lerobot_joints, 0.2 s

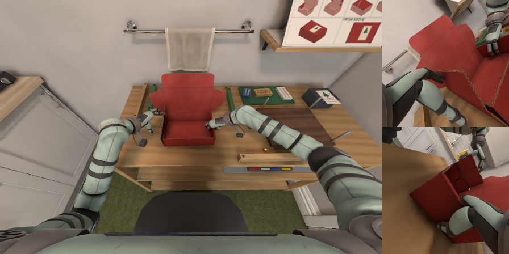R joints 43 43 -50 88 102 -54 -47, 493 -106 18, 22 14 -97, 4 99 15, 3, tips 11 29 103, 17 44 105, 3 46 104. L joints 10 20 -8 127 48 -81 28, 456 157 123, 31 -20 -93, -86 35 -36, 81, tips 13 11 103, 17 -89 104, 4 -89 106. Torso joints 285. Base. Head 0 50. Camera 110 0 583, 58 0 -82, 0 -100 0
{"right_j1.pos": 43.0, "right_j2.pos": 43.4, "right_j3.pos": -49.7, "right_j4.pos": 87.7, "right_j5.pos": 102.4, "right_j6.pos": -53.9, "right_j7.pos": -47.3, "right_grip.pos": 4, "right_thumb_x.pos": 11.2, "right_thumb_y.pos": 29.1, "right_thumb_z.pos": 103.5, "right_index_x.pos": 17.4, "right_index_y.pos": 43.6, "right_index_z.pos": 105.0, "right_middle_x.pos": 3.3, "right_middle_y.pos": 46.0, "right_middle_z.pos": 103.7, "left_j1.pos": 10.4, "left_j2.pos": 19.5, "left_j3.pos": -8.5, "left_j4.pos": 127.3, "left_j5.pos": 48.4, "left_j6.pos": -81.3, "left_j7.pos": 27.8, "left_grip.pos": 100, "left_thumb_x.pos": 13.1, "left_thumb_y.pos": 10.6, "left_thumb_z.pos": 103.2, "left_index_x.pos": 17.5, "left_index_y.pos": -89.3, "left_index_z.pos": 104.2, "left_middle_x.pos": 3.8, "left_middle_y.pos": -89.0, "left_middle_z.pos": 105.7, "t1.pos": 285.3, "forward.pos": 0.0, "left.pos": 0.0, "turn_left.pos": 0.0, "pan.pos": 0.1, "tilt.pos": 50.0}

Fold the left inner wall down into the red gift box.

{"right_j1.pos": 42.9, "right_j2.pos": 43.1, "right_j3.pos": -49.7, "right_j4.pos": 87.0, "right_j5.pos": 102.8, "right_j6.pos": -54.1, "right_j7.pos": -47.8, "right_grip.pos": 1, "right_thumb_x.pos": 16.5, "right_thumb_y.pos": 62.1, "right_thumb_z.pos": 85.5, "right_index_x.pos": 15.3, "right_index_y.pos": 18.6, "right_index_z.pos": 89.0, "right_middle_x.pos": 4.0, "right_middle_y.pos": 35.9, "right_middle_z.pos": 98.7, "left_j1.pos": 8.9, "left_j2.pos": 19.3, "left_j3.pos": -10.1, "left_j4.pos": 126.5, "left_j5.pos": 45.2, "left_j6.pos": -74.0, "left_j7.pos": 22.1, "left_grip.pos": 100, "left_thumb_x.pos": 13.2, "left_thumb_y.pos": 10.5, "left_thumb_z.pos": 103.3, "left_index_x.pos": 18.5, "left_index_y.pos": -89.2, "left_index_z.pos": 104.2, "left_middle_x.pos": 3.8, "left_middle_y.pos": -89.2, "left_middle_z.pos": 105.7, "t1.pos": 285.1, "forward.pos": 0.0, "left.pos": -0.1, "turn_left.pos": 0.0, "pan.pos": 0.1, "tilt.pos": 50.0}
